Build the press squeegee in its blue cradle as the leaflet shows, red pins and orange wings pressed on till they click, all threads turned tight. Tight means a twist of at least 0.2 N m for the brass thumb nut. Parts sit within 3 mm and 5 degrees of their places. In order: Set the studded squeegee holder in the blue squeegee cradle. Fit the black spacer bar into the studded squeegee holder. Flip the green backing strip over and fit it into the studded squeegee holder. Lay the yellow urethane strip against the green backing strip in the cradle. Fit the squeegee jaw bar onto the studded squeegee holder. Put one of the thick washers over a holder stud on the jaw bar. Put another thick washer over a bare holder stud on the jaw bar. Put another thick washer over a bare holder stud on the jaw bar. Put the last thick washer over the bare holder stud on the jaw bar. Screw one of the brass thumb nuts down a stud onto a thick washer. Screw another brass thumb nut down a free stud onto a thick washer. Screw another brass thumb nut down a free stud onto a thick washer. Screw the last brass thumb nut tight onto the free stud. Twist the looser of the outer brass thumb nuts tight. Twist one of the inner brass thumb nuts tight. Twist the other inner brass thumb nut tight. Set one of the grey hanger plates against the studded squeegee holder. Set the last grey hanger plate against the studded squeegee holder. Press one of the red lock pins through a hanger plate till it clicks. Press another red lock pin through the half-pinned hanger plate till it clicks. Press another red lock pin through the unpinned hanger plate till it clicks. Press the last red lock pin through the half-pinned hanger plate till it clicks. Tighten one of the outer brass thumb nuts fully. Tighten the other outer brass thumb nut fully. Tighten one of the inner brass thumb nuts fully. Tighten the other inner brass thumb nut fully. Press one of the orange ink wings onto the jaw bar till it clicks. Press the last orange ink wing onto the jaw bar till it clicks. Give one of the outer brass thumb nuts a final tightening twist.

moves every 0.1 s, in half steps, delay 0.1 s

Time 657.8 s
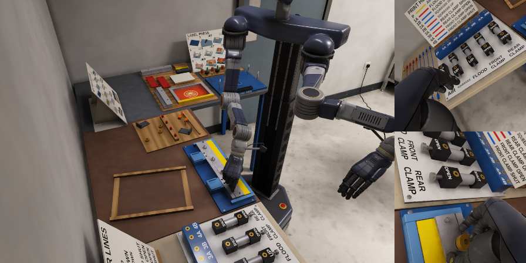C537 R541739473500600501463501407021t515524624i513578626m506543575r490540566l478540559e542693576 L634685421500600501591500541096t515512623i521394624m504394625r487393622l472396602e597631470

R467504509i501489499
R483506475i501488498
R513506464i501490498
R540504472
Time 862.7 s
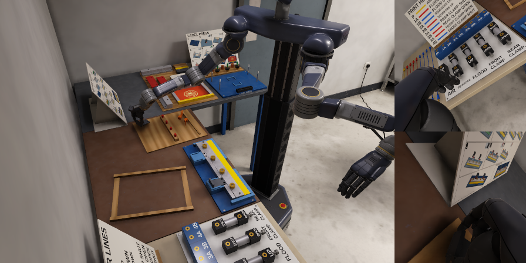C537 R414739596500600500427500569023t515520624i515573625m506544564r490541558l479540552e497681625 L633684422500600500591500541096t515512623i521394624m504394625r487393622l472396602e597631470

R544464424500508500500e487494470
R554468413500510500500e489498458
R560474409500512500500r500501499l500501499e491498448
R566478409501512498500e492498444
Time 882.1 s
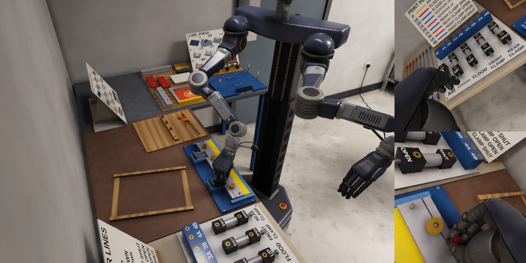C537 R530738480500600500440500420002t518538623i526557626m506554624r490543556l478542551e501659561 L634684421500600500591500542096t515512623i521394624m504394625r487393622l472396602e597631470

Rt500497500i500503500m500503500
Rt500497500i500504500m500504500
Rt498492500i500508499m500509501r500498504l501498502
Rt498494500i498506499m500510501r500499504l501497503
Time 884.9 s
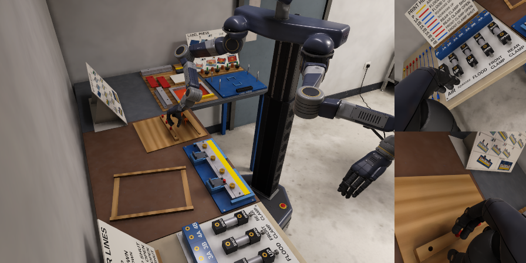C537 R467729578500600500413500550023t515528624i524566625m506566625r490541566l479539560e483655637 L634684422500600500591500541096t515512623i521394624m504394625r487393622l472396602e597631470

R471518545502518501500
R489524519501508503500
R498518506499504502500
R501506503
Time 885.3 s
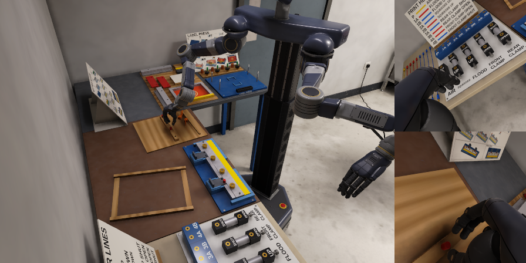C537 R461733586500600500420500560023t515528624i524566625m506566625r490541566l479539560e486656643 L633684422500600500591500541096t515512623i521394624m504394625r487393622l472396602e597631470

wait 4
R502500501
hold
hold
hold
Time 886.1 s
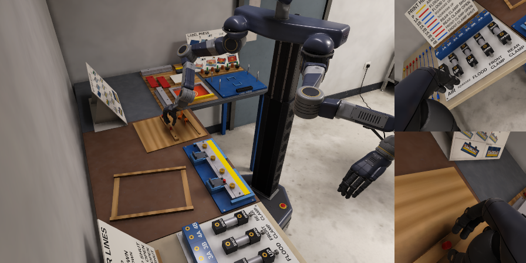C537 R461734586500600500420500560023t515528624i524566625m506566625r490541566l479539560e486657643 L634684422500600500591500541096t515512623i521394624m504394625r487393622l472396602e597631470

R504514501
R504526501501500498500
R502526501
R502522501e498506489
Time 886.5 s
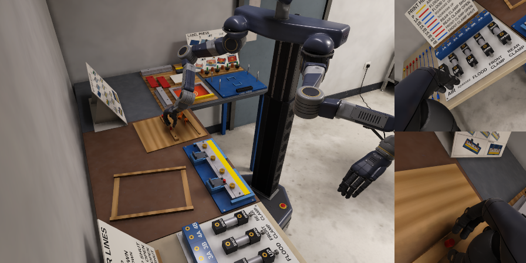C537 R462737586500600500420500560023t515528624i524566625m506566625r490541566l479539560e487658643 L634684422500600500591500541096t515512623i521394624m504394625r487393622l472396602e597631470

R502520501
R501518503
R501512503
hold
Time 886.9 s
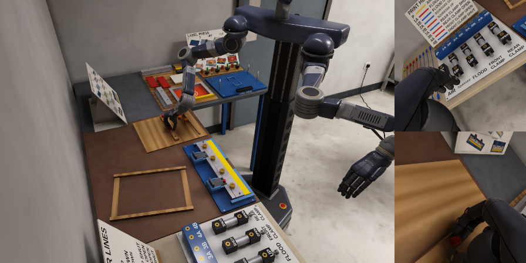C537 R462742586501600500420500560023t515528624i524566625m506566625r490541566l479539560e487660641 L634684421500600500591500541096t515512623i521394624m504394625r487393622l472396602e597631470

hold
Rt500504500i500496500m500496500
Rt500505500i500495500m500495500
Rm500495500
Rt500504500i500495500m500495500
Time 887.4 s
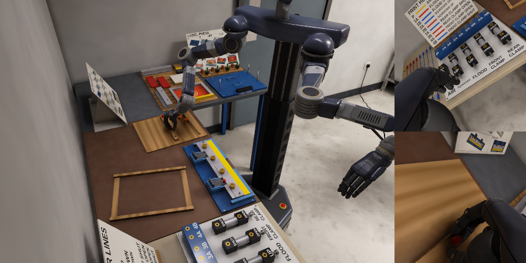C537 R462742586500600500420500560017t515531624i524563625m506563625r490541566l479539560e487660641 L634684422500600500591500541096t515512623i521394624m504394625r487393622l472396602e597631470

Rt500504500i500495500m500495500
Rt500504500i500495500m500495500
Rt500504500i499495500m500495500
Rt500501500i499499500m500499500
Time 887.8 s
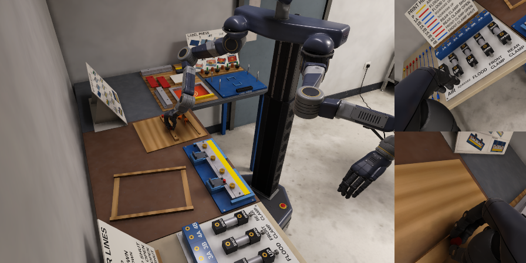C537 R462742586500600500420500560007t515535624i524558626m506557626r490541566l479539560e487660641 L634684422500600500591500541096t515512623i521394624m504394625r487393622l472396602e597631470

Rt501507498i499497499m500497498r500500498l500500499
Rt501514495i498494497m500494496r500500497l500500497
Rt502517493i498491496m500492495
Rt501515494r500500497l501500497
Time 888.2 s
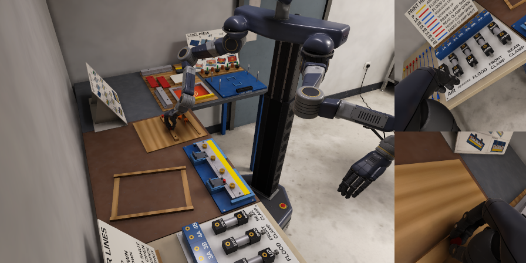C537 R462742586500600500420500560005t515537624i524557626m506556625r490541565l479539558e487660641 L634684422500600500591500541096t515512623i521394624m504394625r487393622l472396602e597631470

Rt501515494i498490496m500491496r500500497l501501498
Rt501515495i498490497l501501498
Rr500500497l500500498
R502496501m499491496l500500498
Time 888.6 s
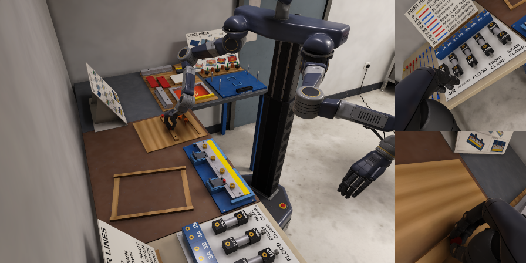C537 R462742586500600500420500560004t515538624i524557625m507556625r490540561l479540555e487660641 L634684422500600500591500541096t515512623i521394624m504394625r487393622l472396602e597631470

R502480501
R503466497500498500500r499501497l500501498
R506462483500494500500
R512464462500488500500
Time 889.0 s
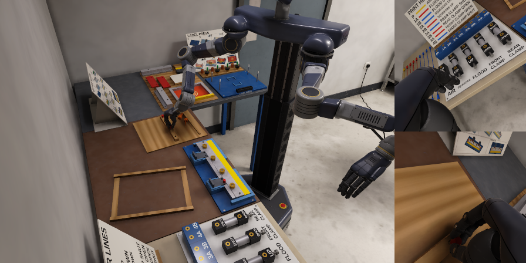C537 R462738586500600500420500560004t515537624i524556626m506556625r490541559l479540553e486659642 L633684422500600500591500541096t515512623i521394624m504394625r487393622l472396602e597631470

R517470434500478500500t501516494r500501498l500501499e474490453
R524476409500470500500e471494432
R531480394500466500500e475502417
R540484387500466500500e479504410
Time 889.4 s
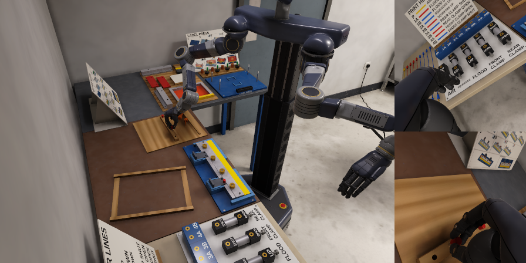C537 R465732572500600501411500546003t515537624i524556626m506556625r490542556l478541551e482657633 L634684422500600500591500542096t515512623i521394624m504394625r487393622l472396602e597631470

R547486387500466500500e487506404
R550486388497468501500e494504402
R553488392497470501500e501502403
R559490394498472499500e510504402
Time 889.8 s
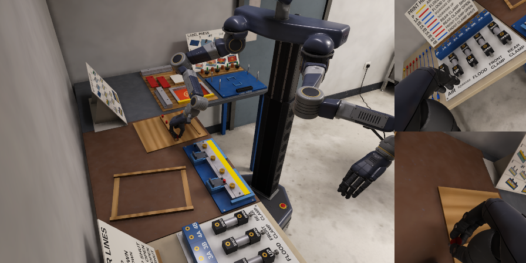C537 R474729549500600501403500525003t515537624i524556626m506556625r490542556l478542551e479658612 L633684421500600500591500541096t515512623i521394624m504394625r487393622l472396602e597631470

R565492396500474500500e519504400
R570492400500478500500e526502399
R575494404498480499500e533500401
R578494407498482499500e542500405
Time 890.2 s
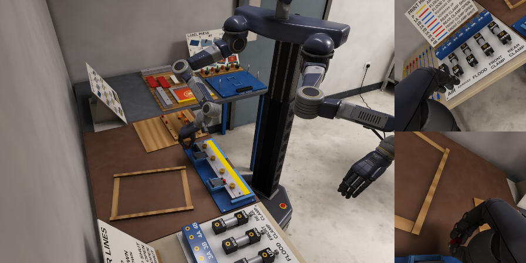C537 R489727523500600501400500503003t515537624i524556626m506556625r490542556l478542551e482658590 L634684421500600500591500541096t515512623i521394624m504394625r487393622l472396602e597631470

R581496410498484499500e553500406
R586498414497486501500e560500409
R591500418497488501500e570500412
R591502422498492499500e578498419
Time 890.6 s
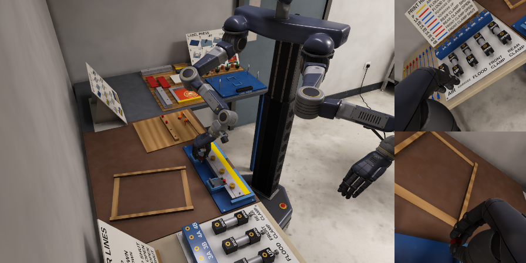C537 R507726502499600501400500491003t515537624i524556626m506556625r490542556l478542551e494658569 L634684421500600500591500541096t515512623i521394624m504394625r487393622l472396602e597631470

R583508434498494499500e577500432
R571514449e572502447
R544524471
R517528489
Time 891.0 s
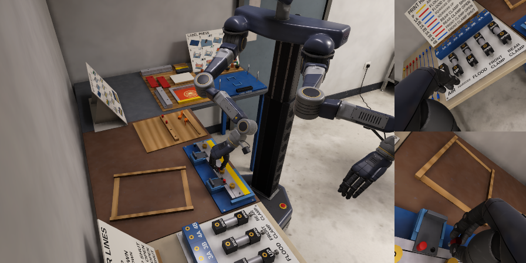C537 R526728486499600501401500486003t515537624i524556626m506556625r490542556l478542551e510658554 L634684421500600500591500542096t515512623i521394624m504394625r487393622l472396602e597631470

R502520501
hold
hold
R501498504500498500500
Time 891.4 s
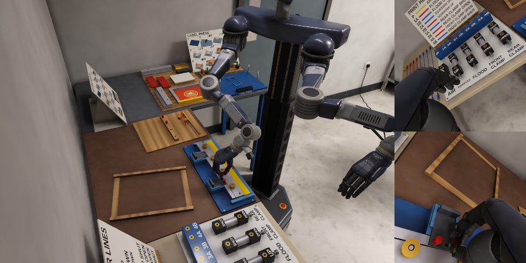C537 R528733485500600500401500486003t515537624i524556626m506556625r490542556l478542551e514660552 L634684421500600500591500541096t515512623i521394624m504394625r487393622l472396602e597631470

hold
hold
R500500500
R503500499
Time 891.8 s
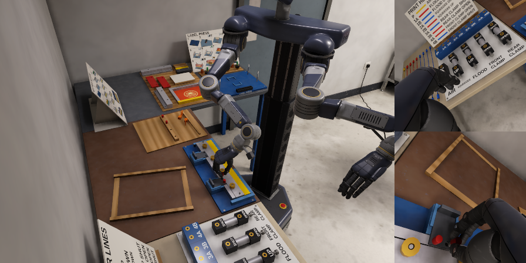C537 R528733485500600500401500485003t515537624i524556626m506556625r490542556l478542551e514660552 L634684421500600500591500542096t515512623i521394624m504394625r487393622l472396602e597631470

R502504501
R501508503
R501510504
R499510504
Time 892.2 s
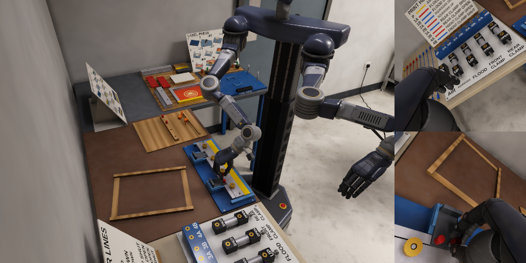C537 R528734484500600500401500485003t515537624i524556626m506556625r490542556l478542551e515660552 L634684421500600500591500541096t515512623i521394624m504394625r487393622l472396602e597631470

R501512504
R503510503
R499498502500500500500
R501498503
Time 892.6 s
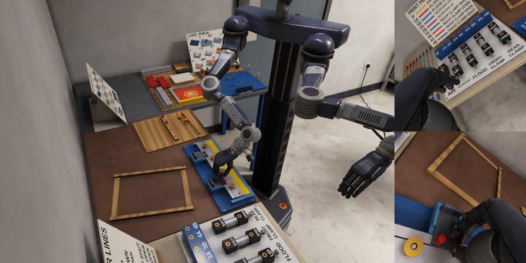C537 R528735484499600500401499486003t515537624i524556626m506556625r490542556l478542551e516661552 L634684422500600500591500541096t515512623i521394624m504394625r487393622l472396602e597631470

hold
hold
hold
hold
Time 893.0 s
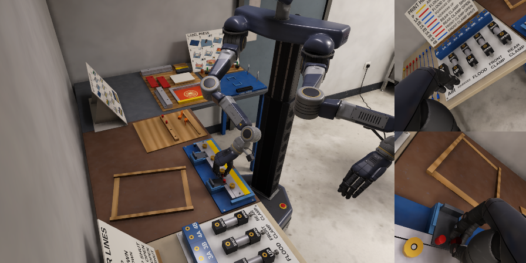C537 R528735484499600500401499486003t515538624i524556626m506556625r490542556l478542551e516661552 L634684421500600501591500541096t515512623i521394624m504394625r487393622l472396602e597631470

R503508503t500515494i499491496r500501500
R505514504499500497500t501521491i498488495m499489494
R507518505t502523491m499488494
R507520505i497490496m499487494
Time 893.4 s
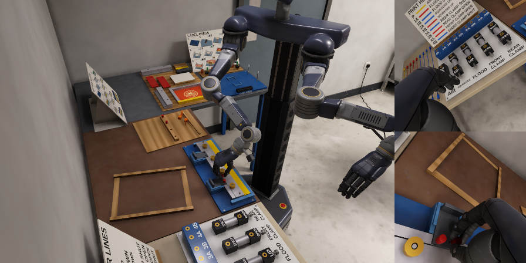C537 R528735484499600500401499486003t514538624i525555625m506556625r490542556l478542551e516661552 L634684421500600500591500541096t515512623i521394624m504394625r487393622l472396602e597631470

R505518504
R507524505
R506528506t505520491i497489495
R506530506t505522490
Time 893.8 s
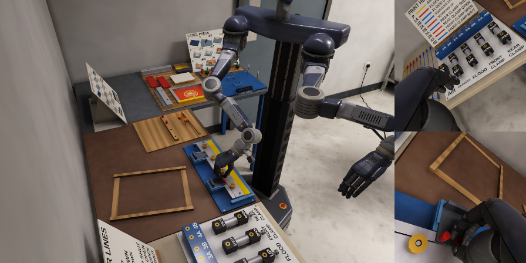C537 R529737484499600499401499486000t513540623i525555625m505555625r490543556l478542551e517662552 L634684422500600500591500542096t515512623i521394624m504394625r487393622l472396602e597631470

R504528506501500496500
R504524506
hold
hold
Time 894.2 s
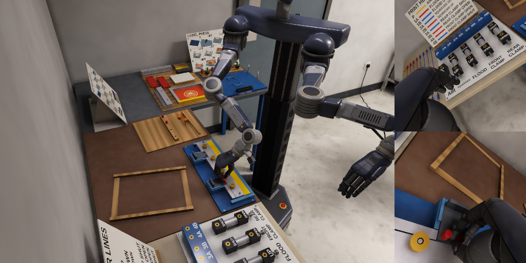C537 R529738484499600499401499486000t514542622i525554624m504553624r490543556l478542551e518663552 L634684422500600500591500541096t515512623i521394624m504394625r487393622l472396602e597631470

R500514506
R496504505t504519492m501491496
R494500504t503512495i497494498m501496497r500500502l500499501
R494496504t501498500i499502500m501505500r500498506l500499503
Rt501488502i498509500m501511501r500498505l501498507
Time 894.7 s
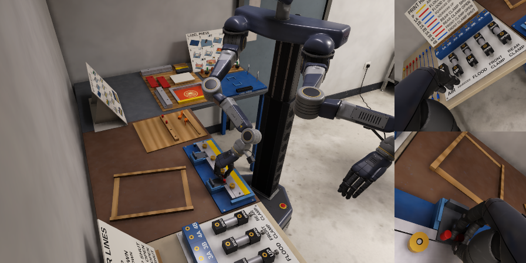C537 R529738484500600500401500486000t514542622i526555625m505553624r490543557l478541551e517663553 L634684421500600501591500542096t515512623i521394624m504394625r487393622l472396602e597631470

R497498503t500486502i498509500m501511501r500498507
Rt500488502i498507500m501511502l500499504
Rt500495501i498504500m502510503l500500502
Ri499500500m501502501r500500502
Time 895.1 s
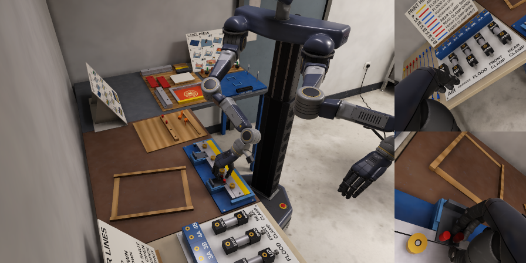C537 R529738484501600500401501486020t515530624i524565625m506564625r490540564l479539558e516663553 L634684421500600500591500541096t515512623i521394624m504394625r487393622l472396602e597631470

Ri500499500m500498500
R501498504t500501500l500500501
hold
Ri500499500
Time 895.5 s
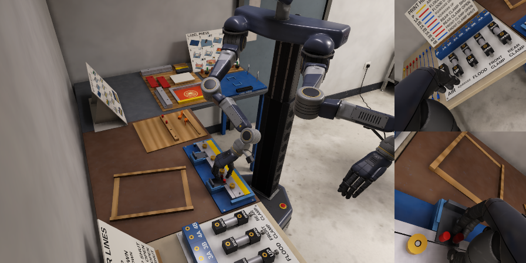C537 R529738484501600500401501486022t515528625i523565625m507566626r490540566l479539559e516663553 L634684421500600500591500541096t515512623i521394624m504394625r487393622l472396602e597631470

R499498504
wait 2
R499482504
R499464504
R499458504e487480495
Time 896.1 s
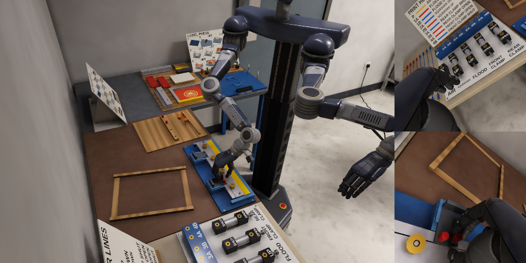C537 R528736485501600500401501486021t515529625i523565625m506565625r490540566l478539560e515662553 L634684421500600500591500541096t515512623i521394624m504394625r487393622l472396602e597631470

R501464503e492480493
R501480503
R499492502
R499498504
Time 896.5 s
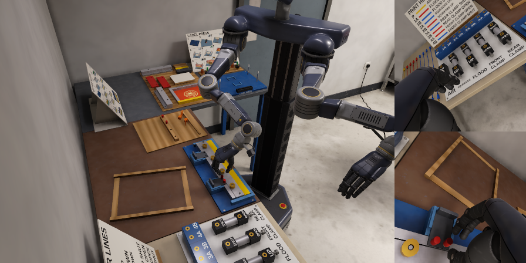C537 R528729484501600500401501486021t515529625i523565625m506565625r490540566l478539560e513659552 L634684421500600500591500541096t515512623i521394624m504394625r487393622l472396602e597631470

hold
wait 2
Rt504502500i501505501m500501500
Rt528514497i502522501m500512503r500500505l500500501
Rt546532484i503550493m500545503r498507531l499500516
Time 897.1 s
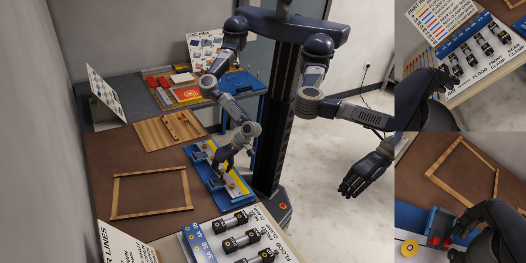C537 R528729485501600500401501486021t516529625i524565625m506565625r490540566l478539560e513659552 L634684421500600500591500541096t515512623i521394624m504394625r487393622l472396602e597631470

Rt546549468i502561481m499566492r495547553l492523541
Rt521556457i501551476m498569476r489591534l483566535
Rt497546462i500531478m498542477r493591504l482581508
Rt487528478m499518486r499561478l487560486
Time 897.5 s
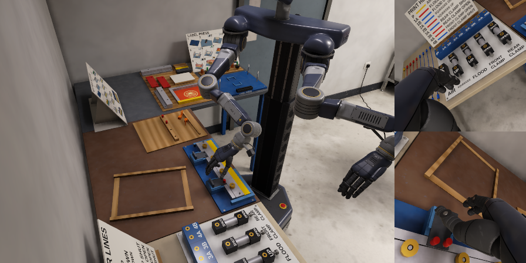C537 R528729485501600500401501486039t570576596i527629611m506631620r483583621l472562601e513659552 L634684421500600500591500541096t515512623i521394624m504394625r487393622l472396602e597631470

Rt494510491i499501499m499503498l497523485
Rt496494506i493478518m499483511r501499500l499503496
Rt494478513i490445529m499430516r503457520l502479513
Rt483465513i492420522m501402483r506412504l511439511
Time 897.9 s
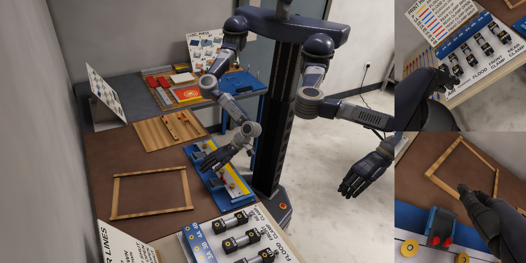C537 R528729485501600500401501486024t559601576i525636605m504645610r482641601l460620588e513659553 L634684421500600500591500541096t515512623i521394624m504394625r487393622l472396602e597631470

Rt472456502i497430507m502420456r507411465l517423483
Rt471461494i501459498m502464454r505444450l514443462
Rt479475493i501487497l509479461
Rt490491496i500496499m501499492
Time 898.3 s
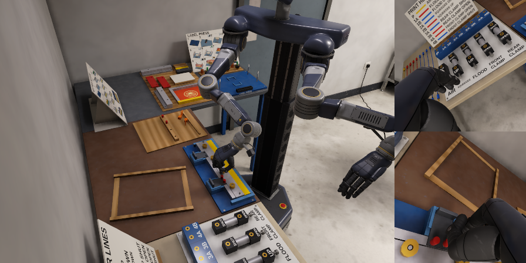C537 R528729485501600500401501486000t533556585i517551626m505545582r489542581l474541579e513659552 L634684421500600500591500541096t515512623i521394624m504394625r487393622l472396602e597631470

Rt496498498i500498500r500500494
R497504501t498498499i500498499
R492514499
R492518499
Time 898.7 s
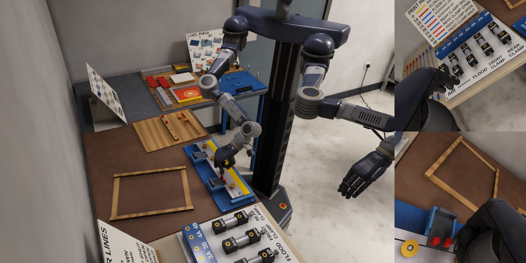C537 R528729484501600500401501486000t522545581i517549625m506544574r490540567l477539560e513659552 L634684421500600500591500541096t515512623i521394624m504394625r487393622l472396602e597631470

R496514501
R499508502
R502506505i500502501
R502506505
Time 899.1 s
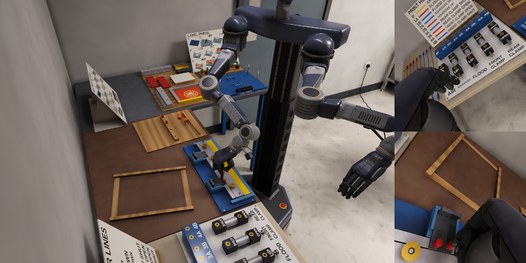C537 R527733484501600500401501486000t521544580i518546624m506544574r490540567l477539560e514660553 L634684421500600500591500541096t515512623i521394624m504394625r487393622l472396602e597631470

R503504510
R505508510i499503501
R505512510
R506518508i499504501
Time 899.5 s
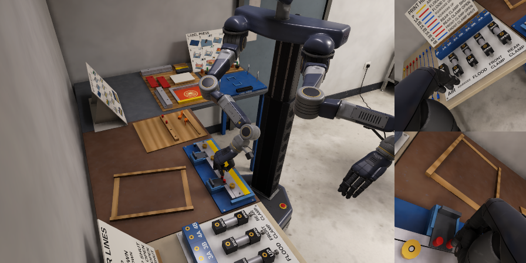C537 R527733484500600499401500486000t521544580i518545624m506544574r490540567l477539560e514661553 L634684421500600500591500542096t515512623i521394624m504394625r487393622l472396602e597631470

R506524508i499505502
R507528511i499506502
R507532511i499506502
R509536510i498510504
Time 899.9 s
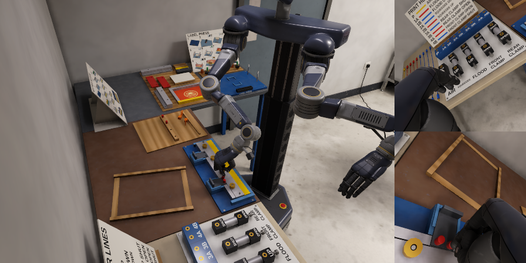C537 R528734484500600498401500486000t521544580i518541622m506544574r490540567l477539560e515661553 L634684422500600500591500542096t515512623i521394624m504394625r487393622l472396602e597631470

R504530508i497515506
R497522508
Ri499507502
R500508506
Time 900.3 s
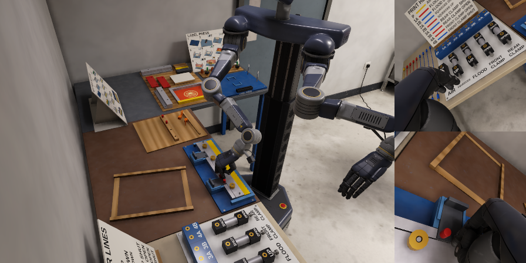C537 R529738485500600500401500486000t521544580i518546624m506544574r490540567l477539560e517663553 L634684421500600501591500541096t515512623i521394624m504394625r487393622l472396602e597631470

Ri498509503
hold
R498502506
R494492504i498509503
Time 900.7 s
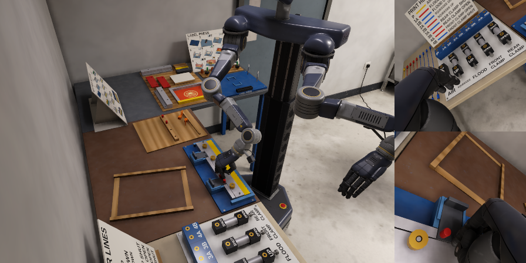C537 R529738485500600499401500486000t521544580i517546624m506544574r490540567l477539560e517663553 L634684421500600500591500541096t515512623i521394624m504394625r487393622l472396602e597631470

R490482503
R487474502e488484498
R486468504e486482497
R492466504i499505501e488484498
